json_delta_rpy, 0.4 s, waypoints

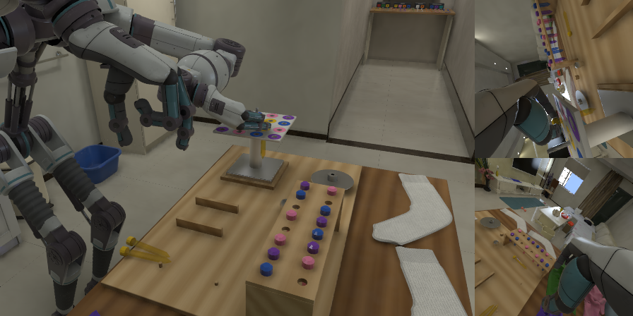R 755 -345 347, 1 0 -100, 96 26 1, 46, tips 21 12 153, 22 103 155, 9 54 93. L 735 132 195, 50 78 -38, -84 54 0, 6, tips 22 -40 153, 24 -76 155, 9 -56 78. Base. Camera 1095 -751 571, -39 80 -45, 90 44 -1

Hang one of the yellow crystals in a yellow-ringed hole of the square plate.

{"right": {"thumb": {"thumb_x": 0.1, "thumb_y": 0.1, "thumb_z": 0.0}, "index": {"index_x": -0.4, "index_y": 0.3, "index_z": 0.0}, "middle": {"middle_x": 0.0, "middle_y": 0.0, "middle_z": 0.1}}, "left": {"position": {"x": 0.1, "y": -0.1, "z": -5.0}, "rotation": {"roll": -0.1, "pitch": 0.1, "yaw": -0.3}, "grip": 0.00, "thumb": {"thumb_x": 1.2, "thumb_y": -11.3, "thumb_z": -3.1}, "index": {"index_x": 1.8, "index_y": 11.5, "index_z": -3.6}, "middle": {"middle_x": 0.0, "middle_y": 0.6, "middle_z": 0.6}}, "base": {"forward": 0.1, "left": 0.1, "turn_left": 0.0}}
